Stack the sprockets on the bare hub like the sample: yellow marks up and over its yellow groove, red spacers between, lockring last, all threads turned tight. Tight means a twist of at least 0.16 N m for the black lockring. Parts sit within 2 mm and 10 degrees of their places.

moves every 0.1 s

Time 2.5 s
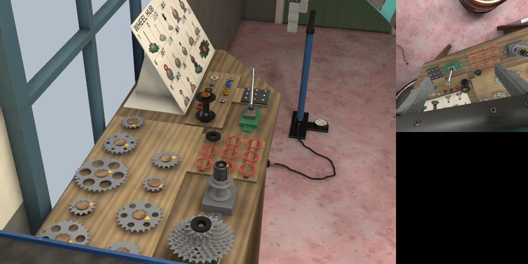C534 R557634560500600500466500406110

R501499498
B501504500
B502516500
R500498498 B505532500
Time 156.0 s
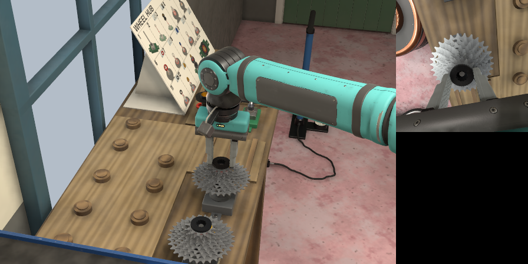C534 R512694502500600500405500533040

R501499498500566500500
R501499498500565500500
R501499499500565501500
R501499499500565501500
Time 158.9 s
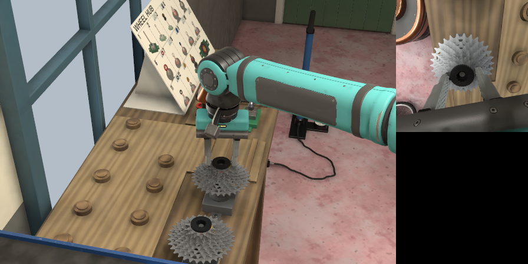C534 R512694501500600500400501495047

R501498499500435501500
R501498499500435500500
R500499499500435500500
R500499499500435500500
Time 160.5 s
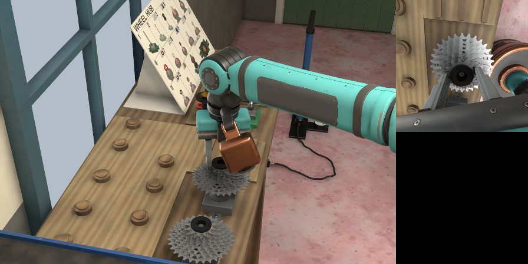C534 R512694501500600500598500519047

R500499499500457499500
R501499499500479500500
hold
hold
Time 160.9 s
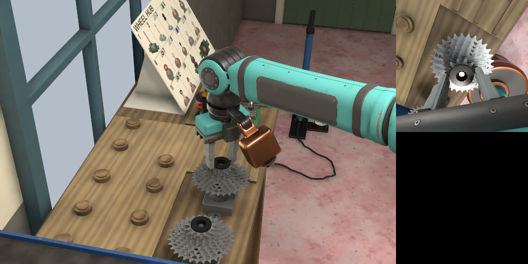C534 R512694501500600500589500546047

hold
R500499499500501500482
hold
hold
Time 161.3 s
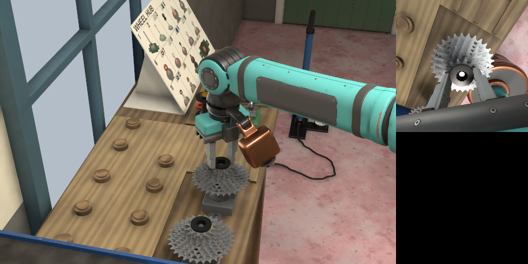C534 R512694501500600500589500545040

hold
R501499499500503500500
R501499499500523500500
R501499499500545500500
R501499499500560500500
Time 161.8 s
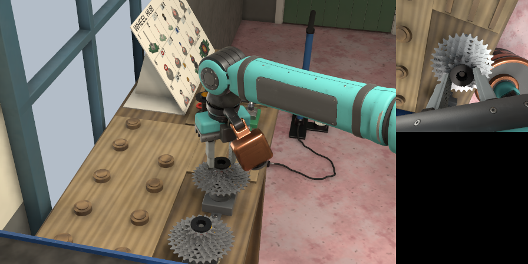C534 R512694501500600500598500522040

R501499499500564500500
R501499499500565500500
R501499499500566500500
R501499499500566500500
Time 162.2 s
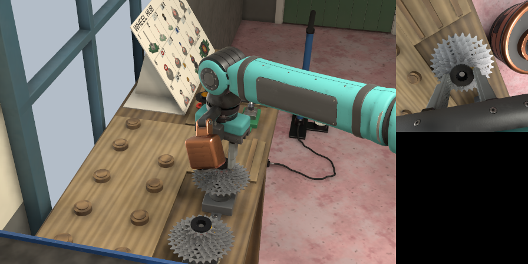C534 R512694501500600500588500453040

R501499499500565500500
R501499499500565500500
R501499499500565500500
R501499499500566500500
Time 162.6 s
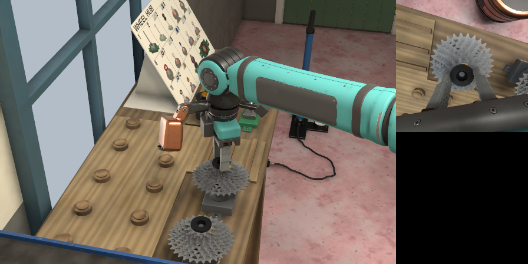C534 R512695501500600500515500401040

R501499499500565500500
R501499499500565500500
R501499499500565501500
R501499499500566501500
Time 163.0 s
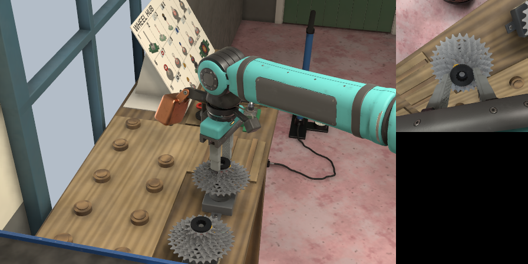C534 R512695501500600500438500421040

R501499499500566500500
R501499499500566500500
R501499499500565500500
R501499499500565500500
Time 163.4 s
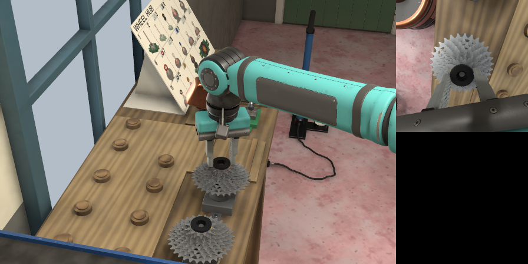C534 R512695501500600500402500482040

R501499499500565500500
R501499499500565500500
R501499499500565500500
R501499499500566500500
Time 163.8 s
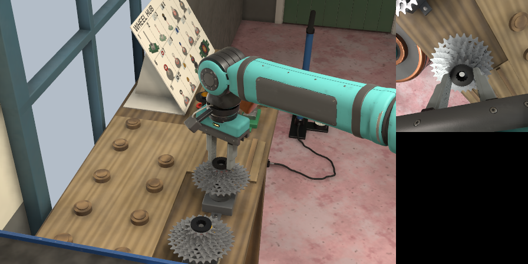C534 R512695501500600500426500568040

R501499499500566500500
R501499499500566500500
R501499499500565500500
R501499499500565501500
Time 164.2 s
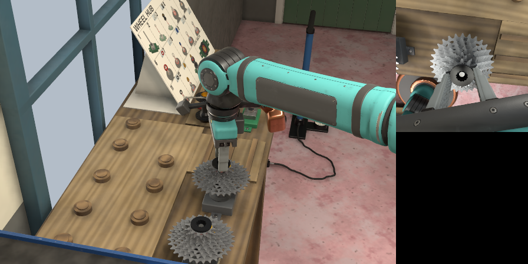C534 R512695501500600500500500600040

R501499499500561501500
R501499499500543500500
hold
hold
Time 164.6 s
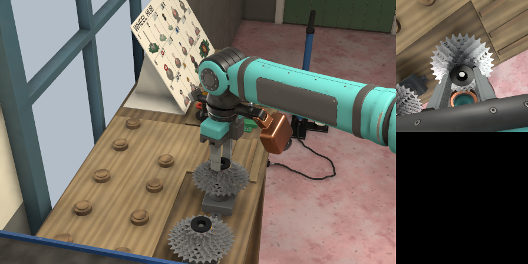C534 R512695501500600500555500584040

hold
R501499499500500500500
R501499499500500500510
R501499499500500500507
